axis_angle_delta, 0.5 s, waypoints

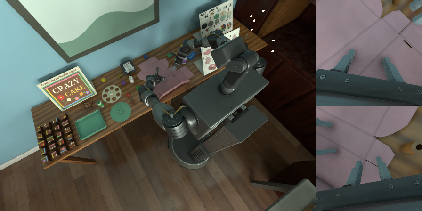R 642 -194 64, 20 30 -93, 64 -76 -11, 35. L 642 -43 24, 36 -52 -77, -82 -57 0, 70. Base. Camera -62 404 1219, 36 -19 -91, -58 -81 -6

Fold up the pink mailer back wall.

right position: 1.0 -1.6 -0.9; rotation: -0.07 0.05 -1.00 22.7; gripper: 5.5
left position: 0.0 0.0 0.0; rotation: 0.08 -0.99 0.14 0.2
base: 0.0 0.0 0.0
